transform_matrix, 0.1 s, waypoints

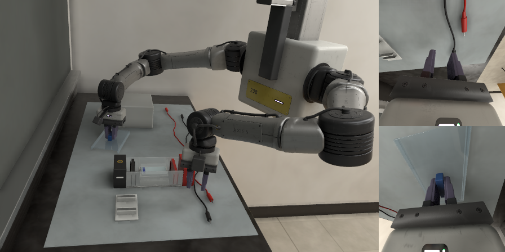R 547 -311 32, 0 0 -100, 79 -61 0, 13. L 486 156 81, 6 5 -100, -72 70 -1, 28. Base. Camera 958 737 573, -54 -74 -40, -83 55 10
right matrix: 0.613 0.790 -0.004 0.547 0.790 -0.613 -0.002 -0.311 -0.004 -0.002 -1.000 0.032; gripper: 0.013
left matrix: -0.694 -0.717 0.059 0.486 -0.715 0.697 0.053 0.156 -0.079 -0.005 -0.997 0.081; gripper: 0.028
base: 0.000 0.000 0.000

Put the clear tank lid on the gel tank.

right matrix: 0.616 0.787 0.001 0.547 0.787 -0.616 0.006 -0.311 0.005 -0.003 -1.000 0.031; gripper: 0.000
left matrix: -0.553 -0.832 0.043 0.480 -0.829 0.555 0.069 0.181 -0.081 0.002 -0.997 0.071
